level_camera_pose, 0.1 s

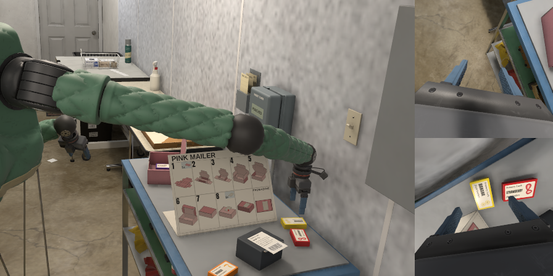R 397 788 1566, 0 100 0, 12 0 -99, 102. L -519 751 1856, 10 82 57, 98 2 -20, 70. Base. Camera 893, 2 33 95, 100 -6 0
R599697642500600500512500401102 L370688714510582557598502480070 B500500500

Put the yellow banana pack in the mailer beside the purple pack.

R599698642500600500512500401102
